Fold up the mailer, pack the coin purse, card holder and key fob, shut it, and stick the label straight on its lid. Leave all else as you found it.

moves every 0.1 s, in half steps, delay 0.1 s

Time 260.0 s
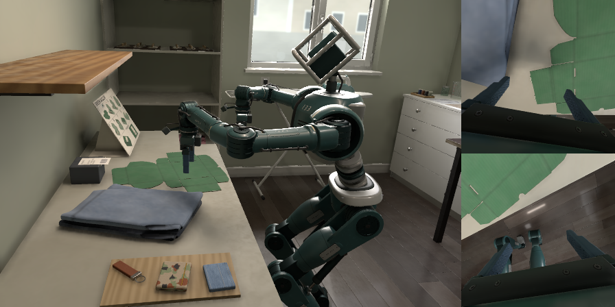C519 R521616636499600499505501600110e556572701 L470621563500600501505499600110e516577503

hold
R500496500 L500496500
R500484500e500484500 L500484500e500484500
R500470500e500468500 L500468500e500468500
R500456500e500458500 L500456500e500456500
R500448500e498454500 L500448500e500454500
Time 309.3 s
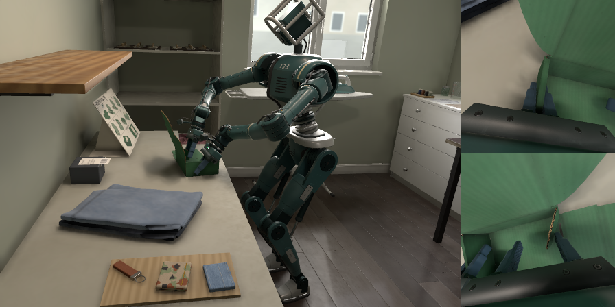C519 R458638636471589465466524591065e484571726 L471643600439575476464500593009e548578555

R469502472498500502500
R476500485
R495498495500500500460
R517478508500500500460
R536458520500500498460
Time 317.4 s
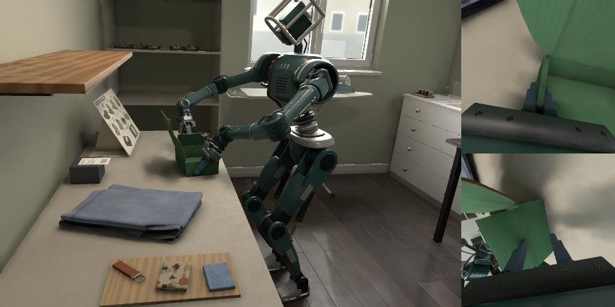C519 R459629656523575437474567570047e491570747 L471643600438576479465497594009e549578555

R512502463525498509500
R512510469535498512500
R509516477542500515496 L500530500495500507500
R502520482546504524500e471462442
R497524488546506536497
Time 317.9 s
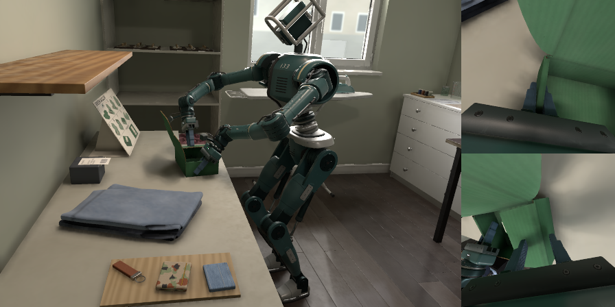C519 R462631649507595468466532589041e484563736 L471643600439576477465500594009e548578556

R491526491541506547500
R485528494530506552495
R474528495516506552500
R465530492502504551492
R461528493489502555500
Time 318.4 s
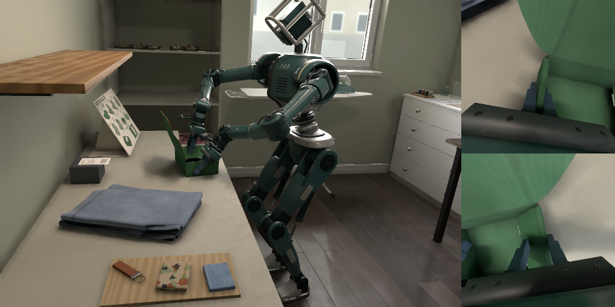C519 R457636648465593487465500594030e481560725 L471643600439576476464500593009e548578556

R467522492479498560490e510538513
R478514501482498546500
R489510507493500527490
R489508509501502512500
R491506507
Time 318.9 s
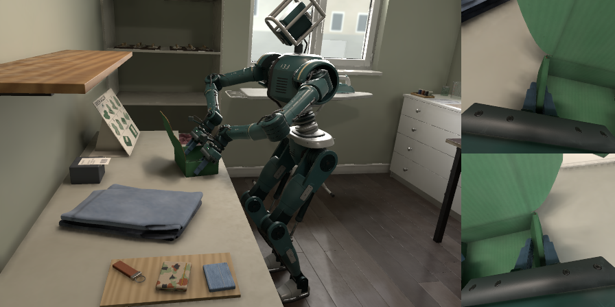C519 R453637648436573476464500593020e483566729 L471643600439576476464500593009e548579556

hold
R491506505
R491506505504502502490
hold
R491508505508502503491
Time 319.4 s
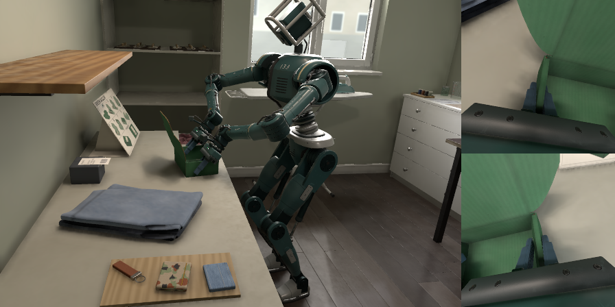C519 R453637649436573474464501593016e483566730 L471643600439576476464500593009e548579556

R492508503508502501493
R492508503506502501500
R492504503500502498500
R492500501493502495504
R494498499493500495500
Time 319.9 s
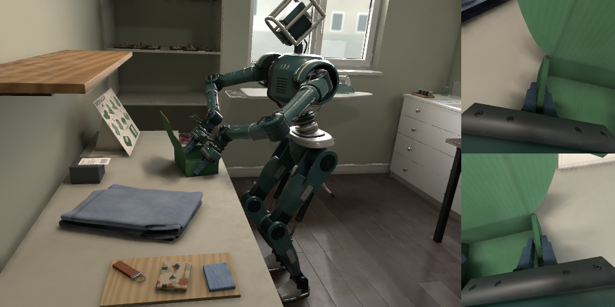C519 R453637649438573472465505593014e484566731 L471643600439576476464500593009e548579556

R494496497492500497500
R495496495494500499508
hold
hold
R494500497506500503500
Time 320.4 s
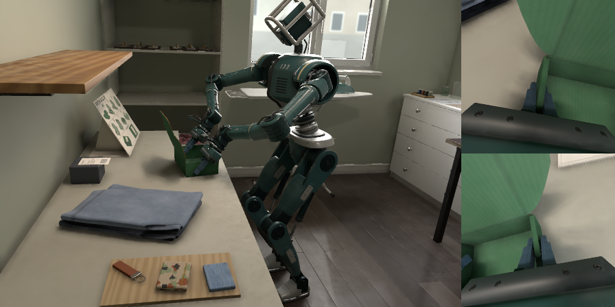C519 R453636649438573471465508593013e484566733 L471643600439576476464500593009e548579556

R494502497513500506500
R494506499513500506500e493492477
R494508499512500503500
R494516501514500504500
R494524503518500504500
